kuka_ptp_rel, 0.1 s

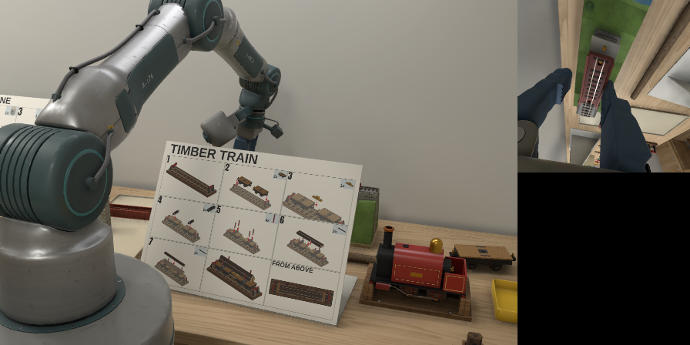R joints -12 60 60 16 61 -101, 718 206 952, -6 23 -97, -96 -27 0, 51. Torso joints 260. Base. Camera -391 -608 1439, 78 53 -33, 56 -83 1

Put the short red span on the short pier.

PTP_REL {A1 0.04, A2 -0.91, A3 0.71, A4 -0.04, A5 0.20, A6 0.02}
